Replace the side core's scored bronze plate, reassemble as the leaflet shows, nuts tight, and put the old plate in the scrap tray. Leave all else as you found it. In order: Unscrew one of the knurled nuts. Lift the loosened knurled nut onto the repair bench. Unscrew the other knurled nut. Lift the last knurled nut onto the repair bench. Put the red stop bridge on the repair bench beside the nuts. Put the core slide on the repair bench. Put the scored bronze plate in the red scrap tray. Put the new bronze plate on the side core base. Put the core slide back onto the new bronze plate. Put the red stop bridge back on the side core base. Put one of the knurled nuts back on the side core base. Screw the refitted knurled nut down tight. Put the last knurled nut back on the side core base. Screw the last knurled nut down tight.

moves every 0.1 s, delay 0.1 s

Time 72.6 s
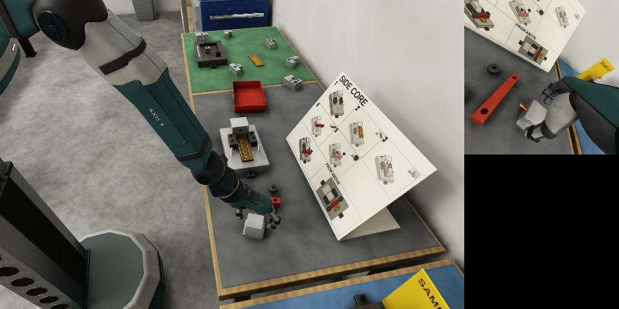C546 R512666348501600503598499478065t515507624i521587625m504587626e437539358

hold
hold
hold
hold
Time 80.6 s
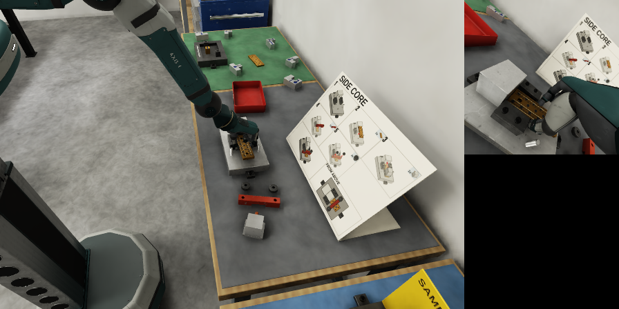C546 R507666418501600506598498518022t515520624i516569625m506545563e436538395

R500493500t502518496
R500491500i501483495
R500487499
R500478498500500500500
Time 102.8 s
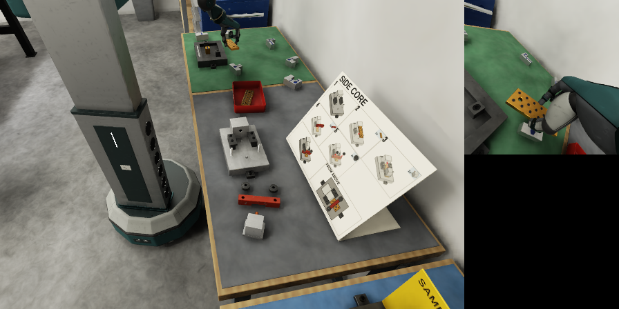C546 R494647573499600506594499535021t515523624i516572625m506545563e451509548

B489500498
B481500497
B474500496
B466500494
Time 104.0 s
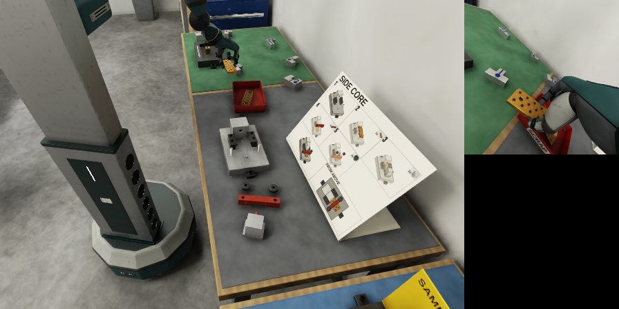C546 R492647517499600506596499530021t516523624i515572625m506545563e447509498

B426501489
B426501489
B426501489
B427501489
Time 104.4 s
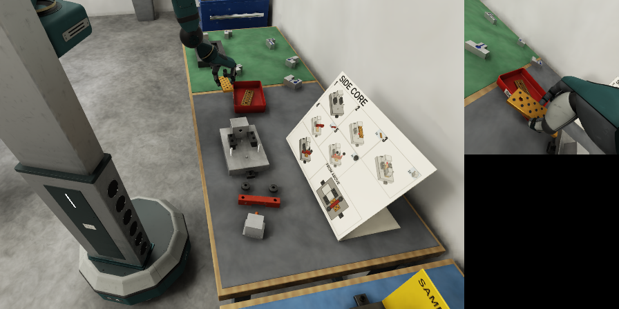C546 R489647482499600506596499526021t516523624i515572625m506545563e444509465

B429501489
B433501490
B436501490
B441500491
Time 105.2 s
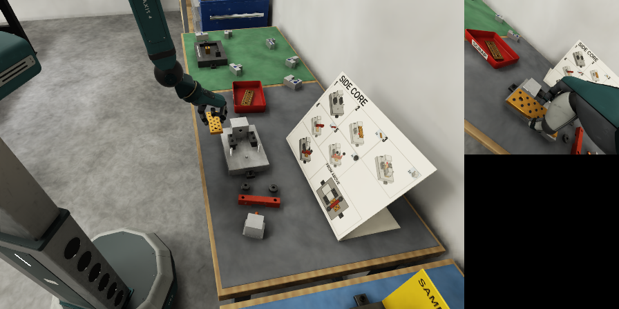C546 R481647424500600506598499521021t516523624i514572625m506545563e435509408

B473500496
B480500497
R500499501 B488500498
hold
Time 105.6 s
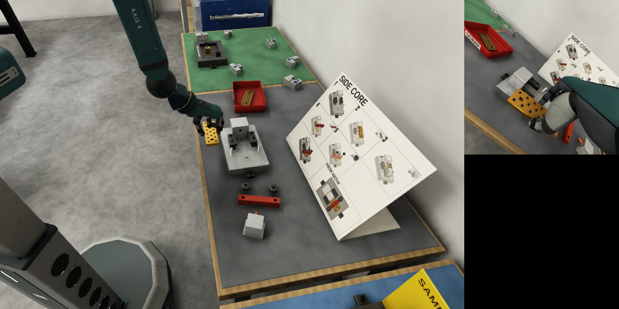C546 R479647413500600506598499520021t516523624i514572625m506545563e432509396

hold
hold
hold
hold
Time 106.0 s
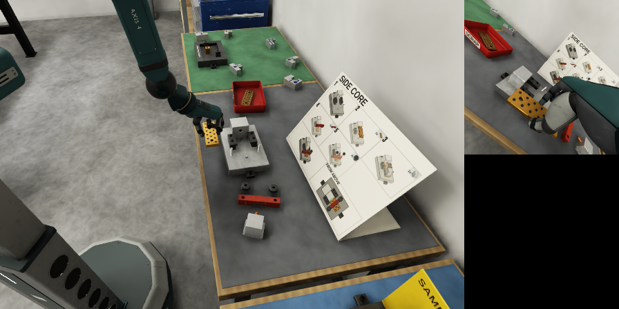C546 R479647413500600506598499520021t516523624i514572625m506545563e432509394

R513497501
R527496503500501500500t500518496
R537496503
R540497502500501499500
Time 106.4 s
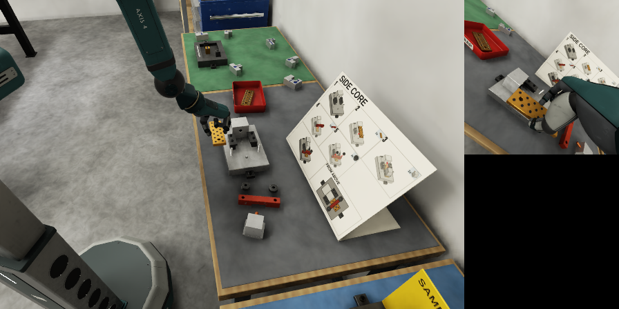C546 R486646413500600506598499519021t515522625i515572625m506545563e432510394

R541499502500501499500
R539503503
R531512503500501499500
R521521503
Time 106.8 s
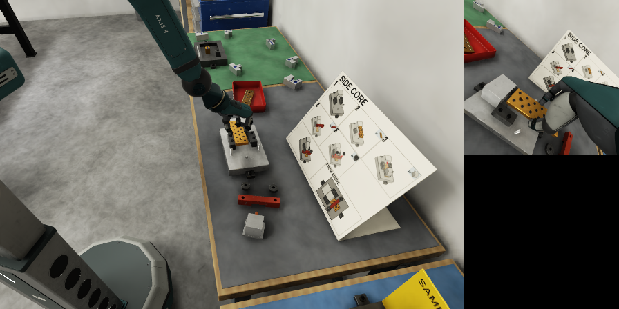C546 R503647415500600506598499518021t515523625i514572625m506545563e435516393

R510523503
R502520502
R499511501
R499503500
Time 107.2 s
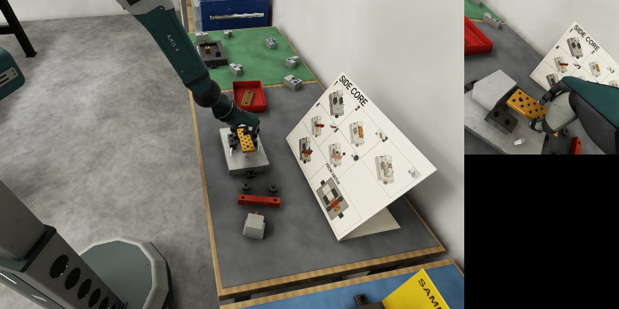C546 R507657416500600506598499517021t515523625i514572625m506545563e437527393

hold
hold
hold
hold
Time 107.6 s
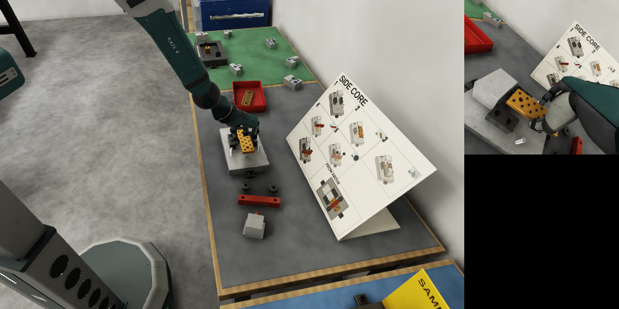C546 R507657416501600506598498517021t515523625i514572625m506545563e437528393

hold
R499503504500500500500
R499507507500499501500
R499511506
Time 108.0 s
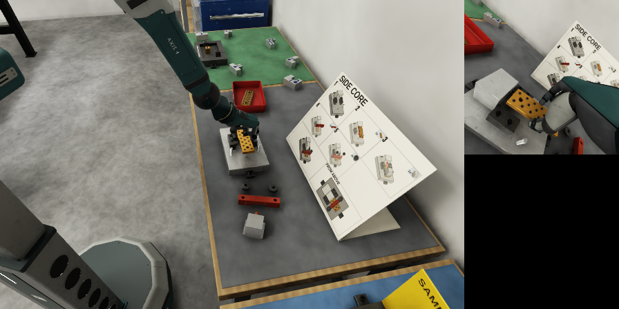C546 R507658417500600506598498518021t515523625i514572625m506545563e437529394

R500512503
R499512501
R499510501
R499506501
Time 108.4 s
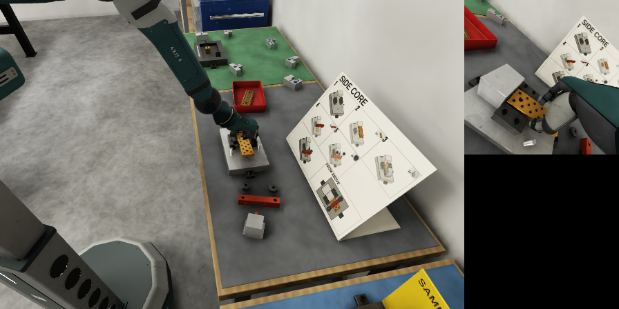C546 R506664418500600506598499518021t515523625i514572625m506545563e437534394

hold
R500499500
hold
hold
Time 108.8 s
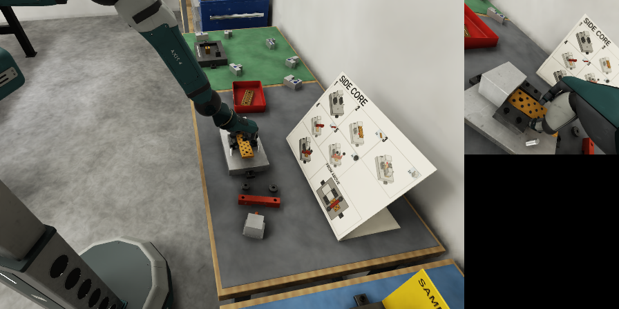C546 R506665418500600506598499518021t515523625i514572625m506545563e437536395

R500501500
R500503500
R499503501501500499500
R499503501
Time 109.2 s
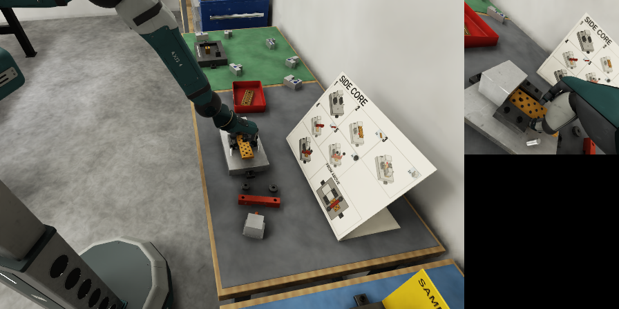C546 R507666418500600506598499518021t515523625i514572625m506545563e437537395

R499504500
R500504500500500500500
R500504500
R500503500
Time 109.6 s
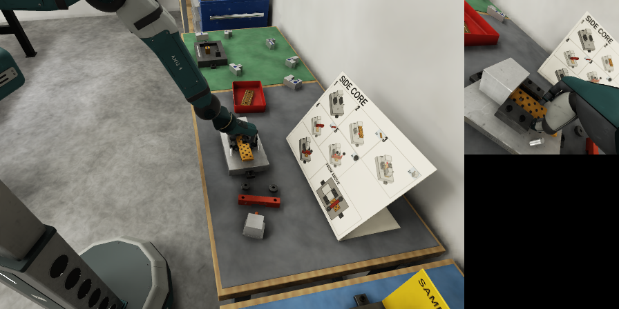C546 R506668418500600507598498518021t515523625i514572625m506545563e437539395

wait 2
R500502500t501509498i502491498
Rt500499500i500499500
Rt500498500i500502500
Rt500496500i500504500
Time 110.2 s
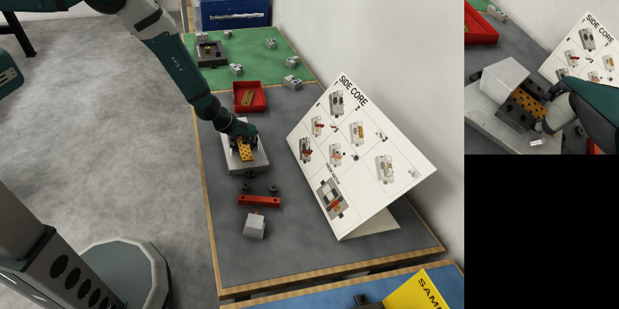C546 R507669418500600507598498518023t515521624i515573625m506545563e437540395

Rt500491500i500508500m500499503
Rm500499506
Rt500492500i500504500m500500506
Rt501494500m500500506
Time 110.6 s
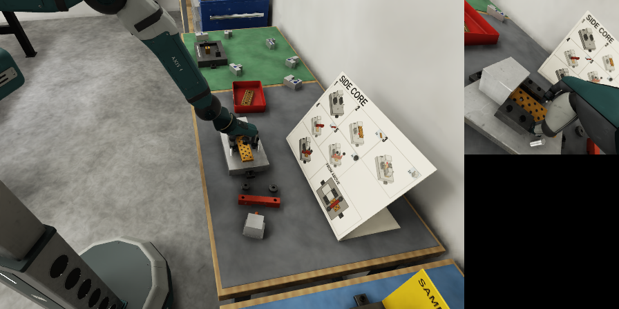C546 R507669418501600507598498518032t514515624i515580626m506544567e437540395

R498496499m500499505
R498485499m500499504
R500475500t501501500i501499500
R500474500t500509499i501493499
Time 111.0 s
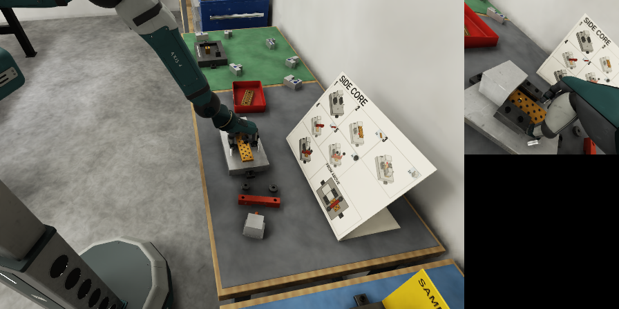C546 R506665418501600507598498518036t515511624i515581625m506544573e437537395

R500481500t500516499i501487499m500500497
R500491500t500518498i501484498
Rt500495501i500505501m500500501
Ri499511501m500500502
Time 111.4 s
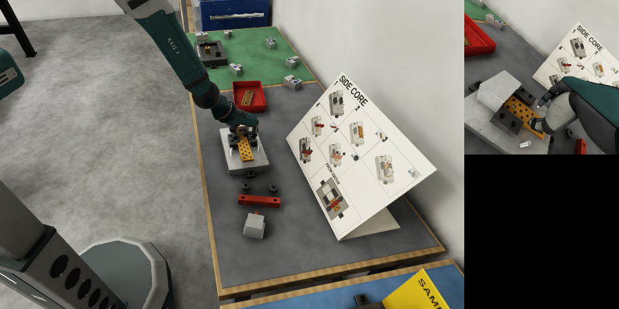C546 R506658418501600507598498518013t515527623i516567624m506544571e437530395

Rt500489501m500500502
Rm500500501
Rm500500501
Rt500498500i500503500m500500502
Rt500486501i501516498m499505511
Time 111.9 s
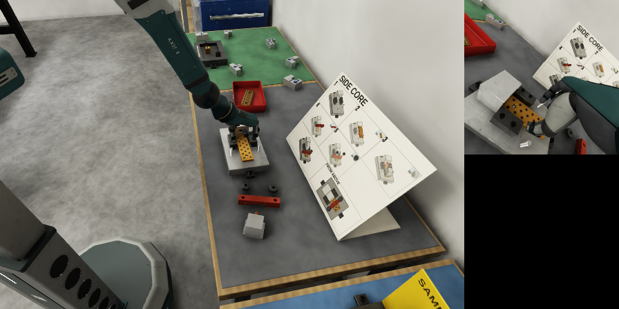C546 R506658418501600507598498518031t515515624i515579625m506543574e437529395

Rt499470497i503534492m498524534
Rt499460488i505542485m498564538
Rt501465484i505529487m499578520
Rt501478485m500558501
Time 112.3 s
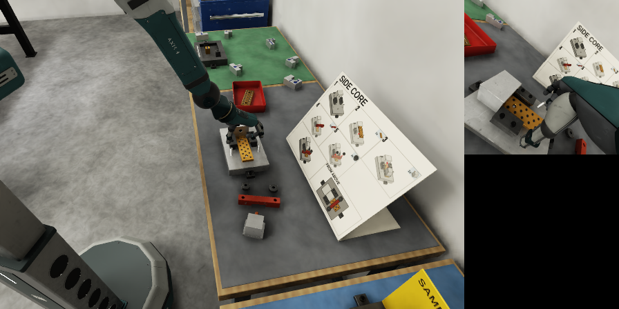C546 R506658418501600507598498518088t515487622i518612618m504568610e437530395

Ri502508494
Rm500510495
Rt500498498
R499498493500501498500t500507507i500488510m500490509
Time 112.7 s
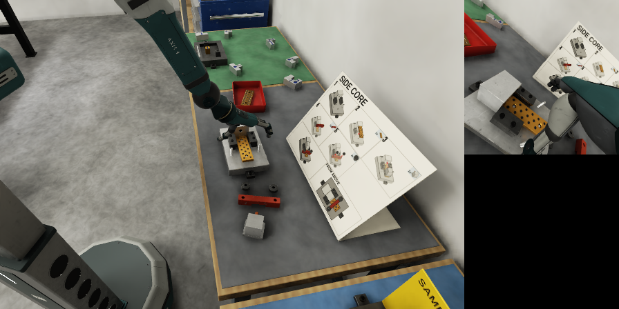C546 R506658418501600507598498518096t515465607i521629608m504628609e437530395

R498495480501503495500t500512510i500488510m500489510
R497493466501505491500i500487510m500488509
R496492455501506488500t500509505i500486509m500487508
R495493448501508487500i500486508m500488507
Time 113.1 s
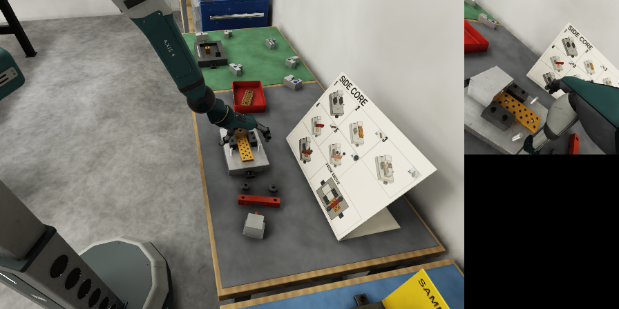C546 R506656411508599507599491514096t515474616i521618617m504618618e438527391

R495494445500509486500t500504502i500484506m500488505
R495496443499509485500t500504502i500486503m500488502
R495498443499509485500t500506503i500489500m500489500
R495500443498509485500t500508504i500490500m500488500
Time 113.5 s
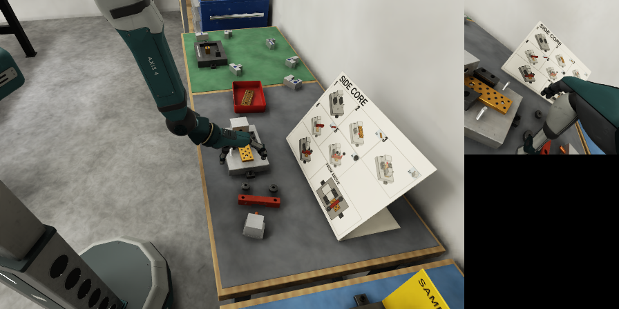C546 R505654389528596506596471503096t515481619i521599626m504603625e439526379

R495502443497510485500t500511504i500491500m500488500
R495504444497510485500t500511503i500495500m500495500
R495506446497509486500t500509502i500497500m500495500
R496506453496508488500t500511501
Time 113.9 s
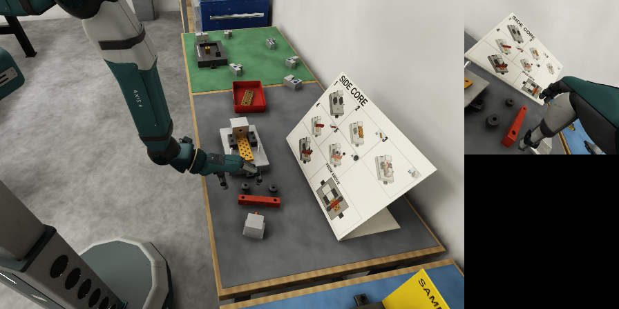C546 R504653366548588498587452492080t516492624i521587626m504589625e440534366

R496506462497507490500t500512500
R497504474498505493500t500507500i500501500m499500500
R498502487t499500500i500497500m500498500
Rt500502500i500500499m500499500
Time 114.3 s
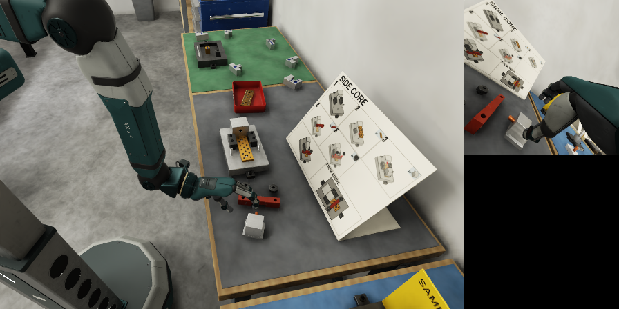C546 R503655350560580490578440485066t515505625i521586626m504586625e439543357

Rt500504500i500498500m500498500
Rt500511500i500495500m500497500
Rt500499500i500499500m500501500
Rt500498500i500503500
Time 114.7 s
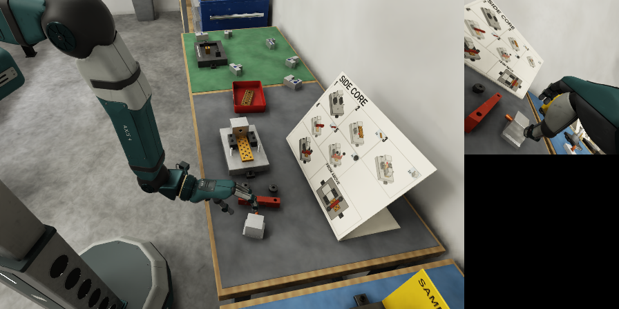C546 R503655349560579489578439485060t515509625i521584625m504584625e439543357

Rt500497499i500504500
hold
hold
hold
R507504499502500510500
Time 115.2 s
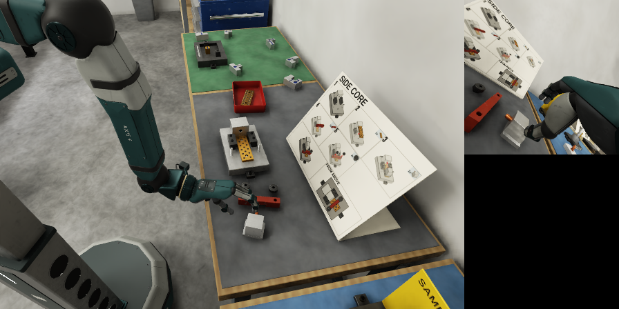C546 R503655349560579489578439485063t515508624i521586625m504586625e439543357

R514509498505500520500
R517509498507501525500
R516510498507501525500
R515510498507501525500
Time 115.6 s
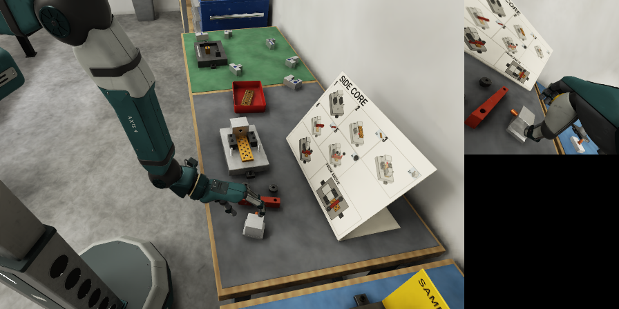C546 R507659348541591494589459482063t515508624i521586625m504586625e439537357

R514511498506501525500
R512513498505501521500
R509517498504501515500
R504517499502501508500
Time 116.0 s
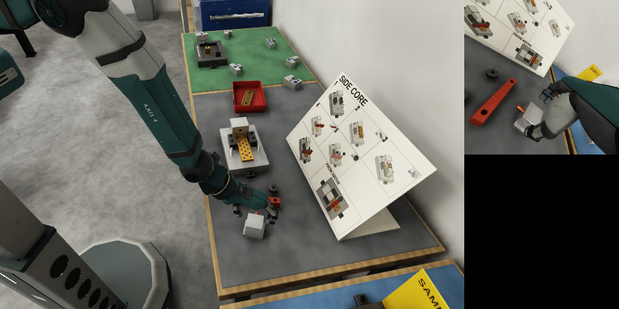C546 R511665348508600501597492478063t515508624i521586625m504586625e439536357

R501514499
R499508500
R499503500
hold
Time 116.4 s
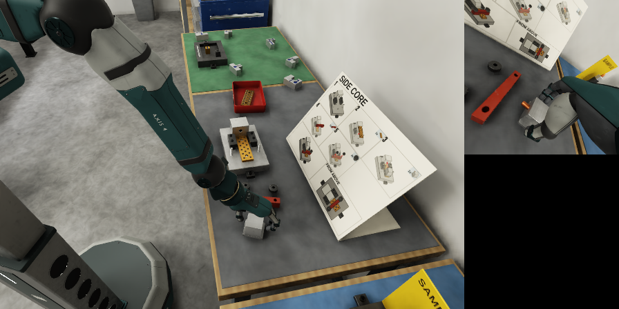C546 R512670348501600503597500477063t515508624i521586625m504586625e439542357

hold
Rt500507500i500495500m500495500
hold
Ri500495500m500495500
Rt500504500i500495500m500495500
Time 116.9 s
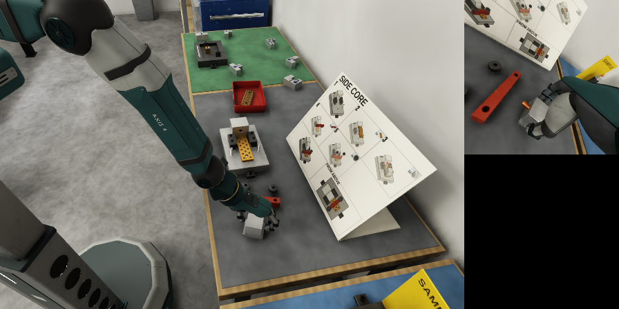C546 R512670348501600503597500477054t515513624i521582625m504582625e439542357

Rt500504500i500495500m500495500
Rt500504500i500495500m500495500
Rt500504500i500495500m500495500
Ri500495500m500495500
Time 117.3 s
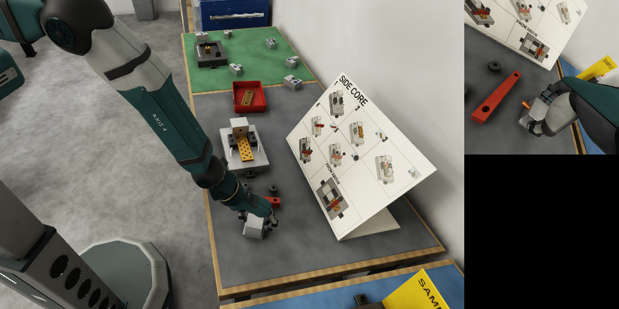C546 R512670348501600503597500477043t515517624i521576625m504576625e439542357

Rt500499500i500499500m500499500
Rt501513498i500492498m500496498
Rt502528493i499483496m500491497
Rt503538487i499476493m500487496
R500492501
R500479503500499500500t504537487i499474492m501485496
R500467512500498500500
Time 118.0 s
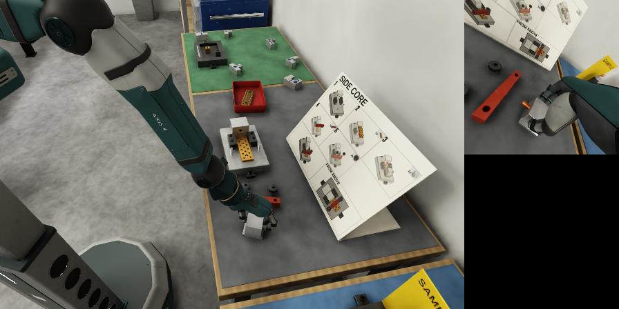C546 R512670348501600503597500477038t515521624i521573625m504574625e439541357

R498460524500496500500i500474492
R497464536500493500500
R498472544500492500500
R498481548500491500500
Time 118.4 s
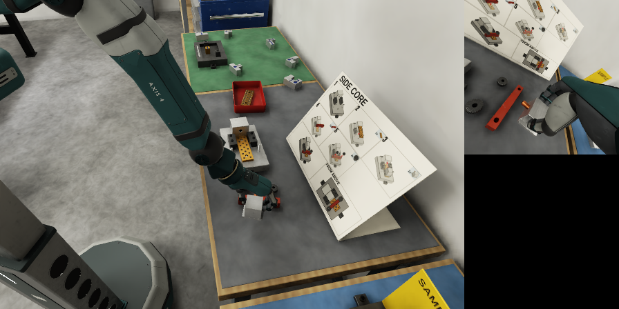C546 R511656357501600503599499483038t516520624i521572625m504573626e439527362

R498486550500491500500
R497490551500491501500
R496492552500491501500
R496495552500491500500
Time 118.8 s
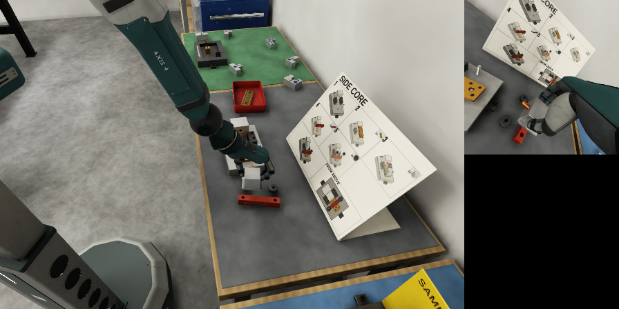C546 R510651377500600503600500496038t516520624i522572625m505573626e439521372

R497496552500491500500
R497499551500491500500
R497501549500491500500
R496503543500492500500
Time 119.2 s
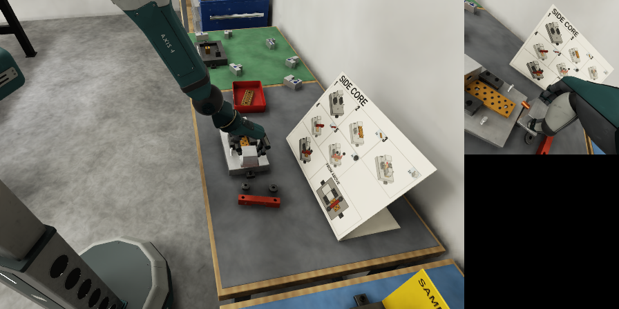C546 R509651398499600503600500509038t516520624i522572625m505573626e438521384

R497503534500494500500
R497503522500496500500
R499500511
hold
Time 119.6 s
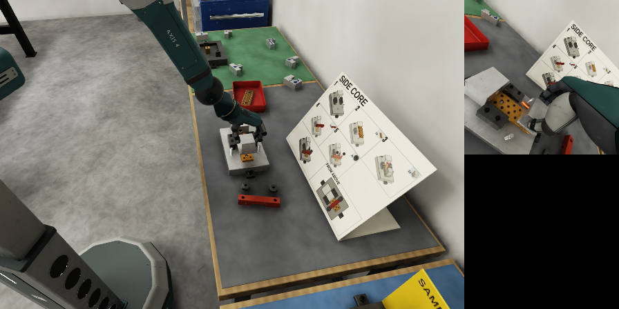C546 R508653412499600503598501519038t516520624i522572625m505573626e437524391

hold
hold
hold
R499503500498496499500
